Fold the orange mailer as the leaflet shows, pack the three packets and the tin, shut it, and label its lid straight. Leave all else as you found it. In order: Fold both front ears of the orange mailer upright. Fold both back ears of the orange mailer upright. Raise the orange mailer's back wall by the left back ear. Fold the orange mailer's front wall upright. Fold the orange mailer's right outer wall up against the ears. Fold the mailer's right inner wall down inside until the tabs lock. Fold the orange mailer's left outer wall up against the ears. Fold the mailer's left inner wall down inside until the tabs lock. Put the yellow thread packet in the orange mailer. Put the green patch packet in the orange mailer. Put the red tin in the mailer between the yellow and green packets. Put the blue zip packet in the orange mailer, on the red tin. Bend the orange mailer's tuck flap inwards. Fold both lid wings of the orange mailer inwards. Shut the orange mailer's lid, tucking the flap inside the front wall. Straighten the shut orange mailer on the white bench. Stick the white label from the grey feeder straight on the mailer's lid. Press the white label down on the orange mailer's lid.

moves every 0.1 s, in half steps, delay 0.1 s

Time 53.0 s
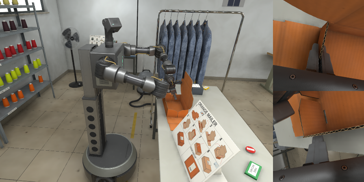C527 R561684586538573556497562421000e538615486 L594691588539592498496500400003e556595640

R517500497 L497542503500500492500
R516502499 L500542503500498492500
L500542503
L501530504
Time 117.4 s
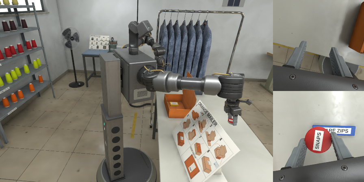C527 R651659467525597500499500400050e603577418 L568663621526597500499500400049e522566667

R420408581e498406547
R420408581e491394556
R418408580e487396561
R418408580e477390568
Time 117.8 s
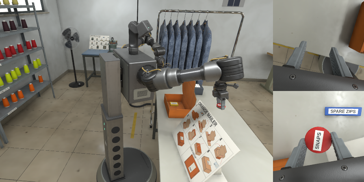C527 R634639485525597500499500400050e602555429 L568663621526597500499500400049e522566667

R418408580e469396569
R417410581e465406570
R414416584e465418570
R410428585e468428576
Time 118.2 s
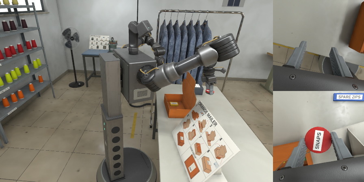C527 R618621501525597500499500400050e596536443 L567663621526597500499500400049e522566667

R406442586e468436582
R401462588e469444589
R398480588
R407506585
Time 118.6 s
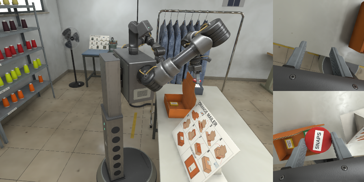C527 R599613518525597499499500400050e589525460 L567663621526597500499500400049e522566667

R420532581
R438566574
R454592567e515536622
R470614563
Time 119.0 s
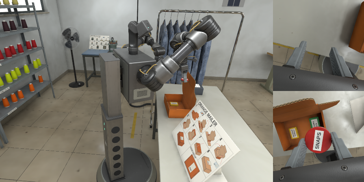C527 R586624532524597499499499400050e590527483 L567663621526597500499500400049e522566667

R482626562
R494630559
R505630559501500499500
R518626558
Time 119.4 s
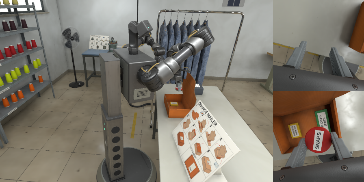C527 R584649544524597499499499400050e596545505 L567663621526597500499500400049e522566667

R522624557
R522616548
R518608536
R514602520
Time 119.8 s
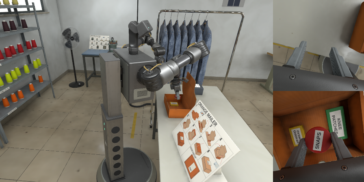C527 R587672554524597499499499400050e599566518 L567663621526597500499500400049e522566667

R507596507e514594517
R504592501e517600506
R501586499
R501562499
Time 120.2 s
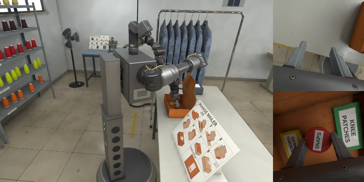C527 R588691555524597499499500400050e602585520 L567663621526597500499500400049e522566667

R500538500501500499510
R500514500
R499504499500500500511
hold
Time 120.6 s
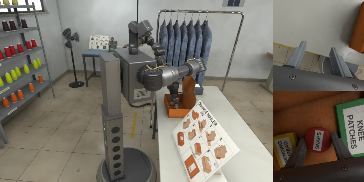C527 R588696555525597500499500400061e602589521 L567663621526597499499500400049e522566667

hold
hold
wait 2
R499476499
R499450499
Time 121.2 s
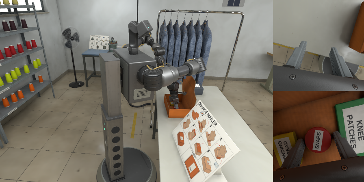C527 R588695555524597500499500400061e602588520 L567663621526597500499500400049e522566667

R499426499
R499414499
R500404500
R499398496501504501500e493412476
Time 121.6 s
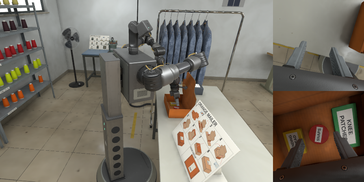C527 R588678555525597500499500400061e602575517 L567663621526597499499500400049e522566667

R489392472503516503500e495406460
R479384445503530506500e494394442
R474380428503538506500e481376432
R473380423503540506500e477378422
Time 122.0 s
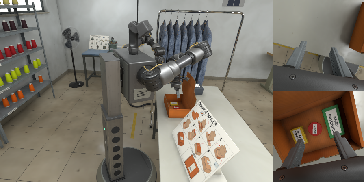C527 R585656546522598499483502402061e600554507 L568663621526597499499500400049e522566667

R478388421503540506500e480398408
R491400419503542506500e489420394
R514414414503542506500e494438380
R532432407503542506500e499460370
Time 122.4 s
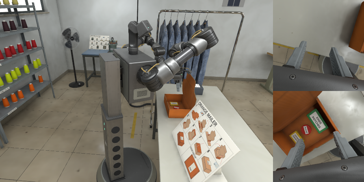C527 R583635531519598496456504410061e597536487 L567663621526597499499500400049e522566667

R555454399500540506500e509484363
R575468393500542506500e509502360
R586476391501542504500e493496364
R588480392500540503500e485498375
